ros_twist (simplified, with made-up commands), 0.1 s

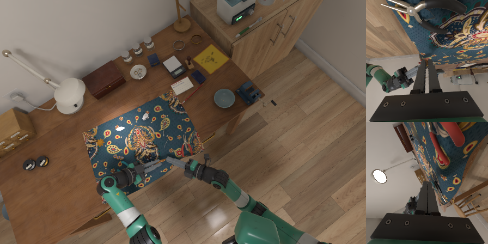R 530 83 800, 75 62 -22, -46 25 -85, 0. L 541 136 807, 6 -74 -67, 100 8 0, 6. Base. Camera 359 4 1697, 32 -7 -95, -47 -88 -10

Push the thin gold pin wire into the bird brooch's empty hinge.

right_twist: {linear: {x: 0.000, y: 0.002, z: 0.005}, angular: {x: 0.00, y: 0.00, z: 0.00}}
right_gripper: {position: 0.000}
left_twist: {linear: {x: 0.000, y: 0.000, z: 0.000}, angular: {x: 0.00, y: 0.00, z: 0.00}}
left_gripper: {position: 0.003}
cmd_vel: {linear: {x: 0.000, y: 0.000}, angular: {z: 0.00}}
